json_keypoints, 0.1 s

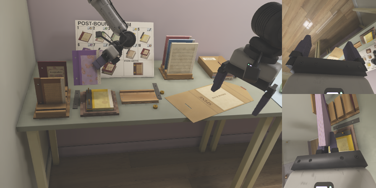R 196 -402 178, 70 -45 -56, -71 -50 -49, 9. L 473 183 389, 9 -14 -99, -24 -96 12, 94. Base. Camera 1021 177 693, -77 -33 -54, -45 89 9
{"right": {"points": [112.4, -347.8, 244.9, 206.4, -394.4, 184.9, 185.8, -408.9, 170.8]}, "left": {"points": [461.9, 199.7, 507.4, 459.1, 127.7, 395.8, 486.0, 237.7, 382.4]}, "base": [0.0, 0.0, 0.000]}

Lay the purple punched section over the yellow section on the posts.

{"right": {"points": [105.0, -344.5, 234.4, 204.7, -385.8, 180.5, 188.0, -396.9, 164.2]}, "left": {"points": [461.9, 199.7, 507.5, 459.2, 127.7, 395.9, 486.1, 237.6, 382.5]}}
